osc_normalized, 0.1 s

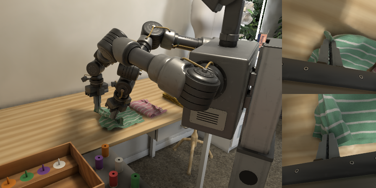R 502 72 852, 41 -12 -91, -29 -96 0, 2. L 634 26 850, -1 0 -100, -28 -96 0, 4. Base. Camera -92 891 1392, 44 -81 -39, -87 -49 4

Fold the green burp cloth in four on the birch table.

[0.022, 0.010, -0.031, -0.001, -0.004, -0.002, 1.00, 0.019, 0.001, -0.038, 0.000, 0.000, 0.000, 0.89, 0.000, 0.000, 0.000]
